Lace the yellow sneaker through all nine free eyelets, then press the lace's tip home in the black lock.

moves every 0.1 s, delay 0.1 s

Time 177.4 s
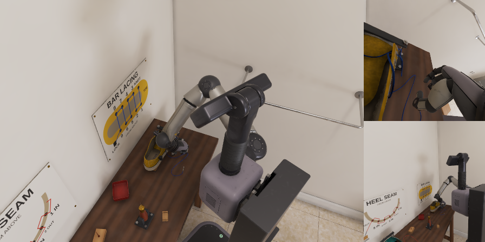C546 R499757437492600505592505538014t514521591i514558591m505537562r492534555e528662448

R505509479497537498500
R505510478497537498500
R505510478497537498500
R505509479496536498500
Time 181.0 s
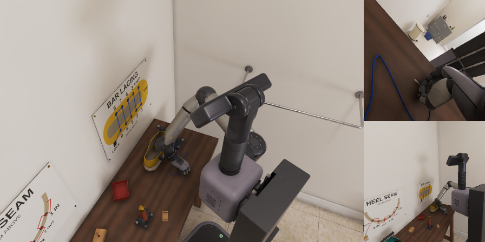C546 R503775423500600500588500452000t515532590i516543591m505537561r492534554e527679454

Rt502514491m500500497r500500498
Rr500500498
Rm500500497r500500498
Rr500500498
hold
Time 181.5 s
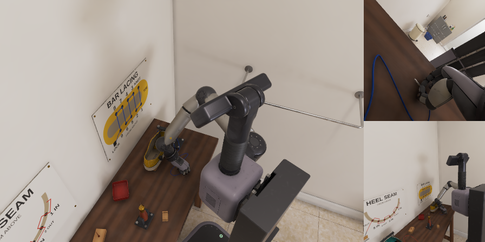C546 R503775423500600500588500452000t515532590i516543591m506537556r492534551e527679454

Rm500500498r500500498
hold
Rm500500498r500501498
hold
hold
Rm500501499r500501499
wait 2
R501492499
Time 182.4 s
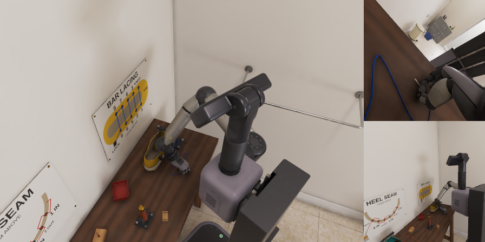C546 R503775423500600500588500452000t515532590i516543591m506538553r492536547e527679454

R501484499
R502476499500498500500
R502473500500495501500
R499471504501486503500
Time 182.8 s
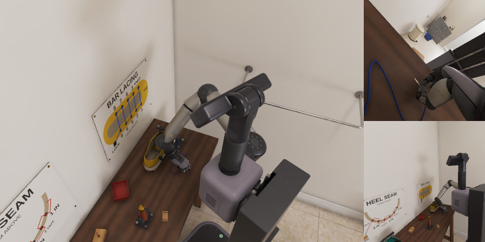C546 R504768423499600500589500454000t515532590i516543591m506538553r492536547e530674454

R496471508502477504500
R494471511503470505500
R492470513503466505500
R491468514504464504500
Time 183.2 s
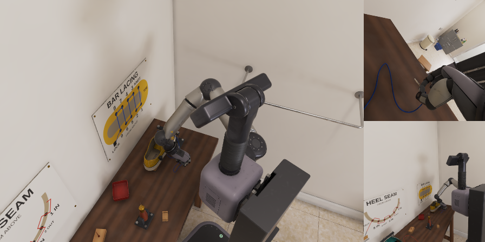C546 R502758427493600501599507485000t515532590i516543591m506538553r492536547e531665452

R490467516504464503500
R488468519505465501500
R485470522505467501500
R479472529505466501500
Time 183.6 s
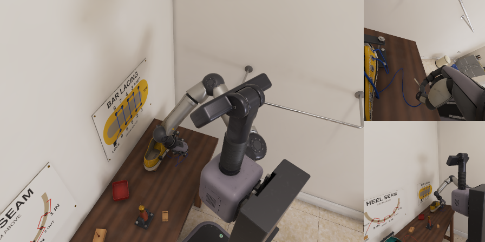C546 R498747434490599503596509527000t515532590i516543591m506538553r492536547e533657449

R473474535505466501500
R471476539504467500500
R471480539503470499500
R472490538500473499500
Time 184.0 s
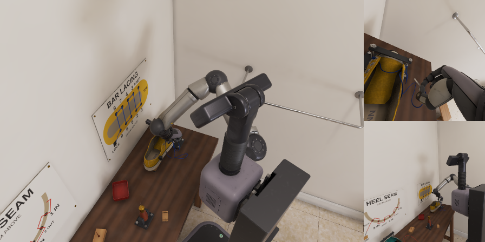C546 R488738447488599502577508563000t515532590i516543591m506538553r492536547e535654448

R473502536498476499500
R478511529497480499500
R484514522497485499500
R491515512
